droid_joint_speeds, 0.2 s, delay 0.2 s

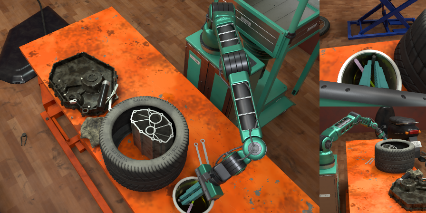R joints -51 70 16 46 63 26 24, 920 493 118, 61 -20 -77, -31 -95 0, 10. Camera 1283 807 1395, -35 -47 -81, -80 60 1

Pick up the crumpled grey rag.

[0.00, 0.00, 0.00, 0.00, 0.00, 0.00, 0.00, 0.83]
